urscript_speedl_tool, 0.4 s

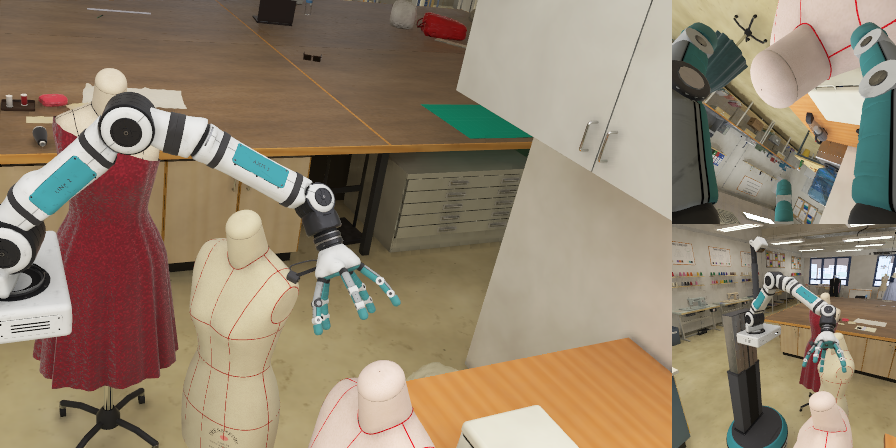R 168 828 1200, 45 72 -52, 83 -12 55, 158, tips 0 -90 147, 86 -28 147, 53 73 147, -53 73 147, -86 -28 147. Camera 2149, 7 46 89, 99 -15 0

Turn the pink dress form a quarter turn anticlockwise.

speedl(in_tool([-0.005, 0.021, 0.140, 0.10, -0.04, 0.40]), a=5)
rq_move(0)
set_thumb([0.000, 0.000, 0.000])
set_index([0.000, 0.000, 0.000])
set_middle([0.000, 0.000, 0.000])
set_ring([0.000, 0.000, 0.000])
set_little([0.000, 0.000, 0.000])
